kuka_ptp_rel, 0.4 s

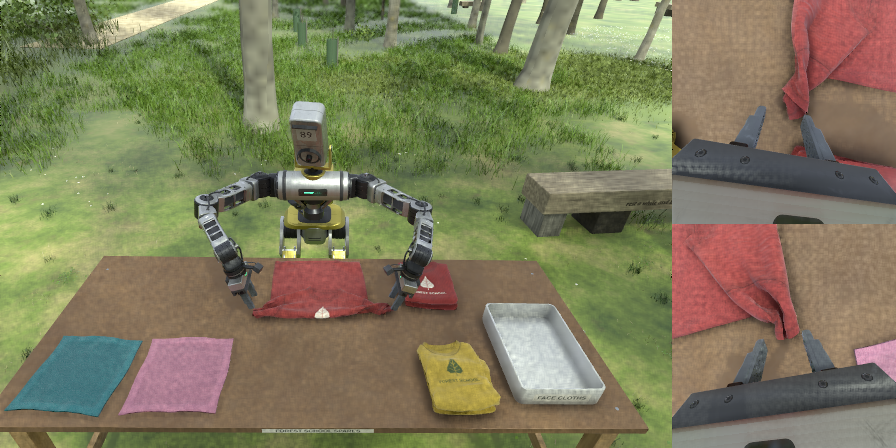R joints 99 36 -100 66 -65 79 -62, 562 -195 810, 1 31 -95, 100 -1 0, 50. L joints 92 42 -87 57 -73 89 -75, 566 289 809, 0 -32 -95, -100 1 0, 50. Torso joints 225. Base. Camera 1615 49 1803, -84 3 -54, 2 100 2

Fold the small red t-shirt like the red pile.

R: PTP_REL {A1 7.52, A2 -1.28, A3 -0.02, A4 4.98, A5 -1.64, A6 6.67, A7 8.11}
R: GRIP(47.0)
L: PTP_REL {A1 7.22, A2 -0.32, A3 -0.35, A4 7.96, A5 -2.38, A6 6.23, A7 9.35}
L: GRIP(46.8)
